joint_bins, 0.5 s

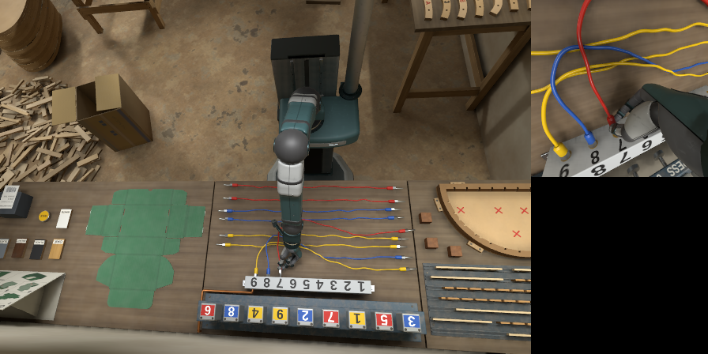R joints 7 48 115 -15 -126, 600 -98 40, 67 -56 -48, -1 65 -76, 0, tips 14 38 123, 16 58 125, 6 45 62. Torso joints 700. Base. Camera 755 30 1388, -37 -14 -92, -5 99 -14

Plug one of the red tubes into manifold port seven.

128 129 127 128 128 0 129 136 123 130 121 124 128 128 128 128 128 128 128
